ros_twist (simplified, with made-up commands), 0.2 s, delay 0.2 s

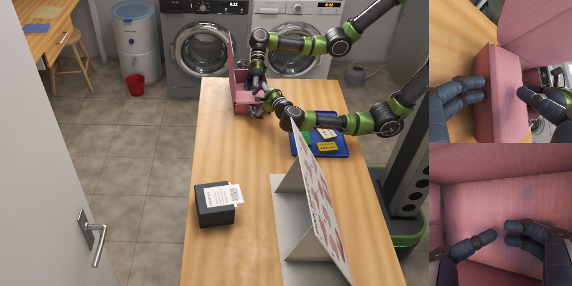R 696 -61 10, 21 34 -92, 19 -93 -30, 9, tips 0 -14 129, 12 13 131, -12 12 131. L 693 71 70, 61 -60 -51, -9 -69 71, 45, tips 0 31 129, 12 -30 131, -12 -31 131. Base. Camera 794 1317 1025, 3 -72 -69, -100 -4 0

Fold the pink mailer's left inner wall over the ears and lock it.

right_twist: {linear: {x: 0.000, y: 0.000, z: 0.000}, angular: {x: 0.00, y: 0.00, z: 0.00}}
right_gripper: {position: 0.016}
right_thumb: {thumb_x: 0.000, thumb_y: 0.000, thumb_z: 0.000}
right_index: {index_x: 0.000, index_y: 0.000, index_z: 0.000}
right_middle: {middle_x: 0.000, middle_y: 0.000, middle_z: 0.000}
left_twist: {linear: {x: 0.002, y: -0.002, z: 0.000}, angular: {x: -0.01, y: -0.01, z: -0.07}}
left_gripper: {position: 0.044}
left_thumb: {thumb_x: 0.000, thumb_y: 0.000, thumb_z: 0.000}
left_index: {index_x: 0.000, index_y: 0.000, index_z: 0.000}
left_middle: {middle_x: 0.000, middle_y: 0.000, middle_z: 0.000}
cmd_vel: {linear: {x: 0.000, y: 0.000}, angular: {z: 0.00}}
